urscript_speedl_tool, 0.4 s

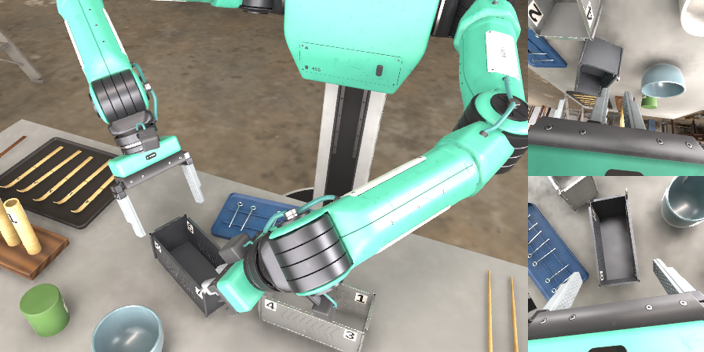R -157 530 532, 32 88 -34, -73 1 -68, 110. L -61 518 384, -55 75 38, -56 1 -83, 22. Camera 646, 1 64 77, 100 -1 0

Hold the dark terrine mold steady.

speedl(in_tool([-0.002, 0.000, 0.003, -0.01, 0.00, 0.02]), a=5) # right
rq_move(0) # right
speedl(in_tool([0.001, 0.000, 0.006, -0.03, -0.01, -0.01]), a=5) # left
rq_move(204) # left
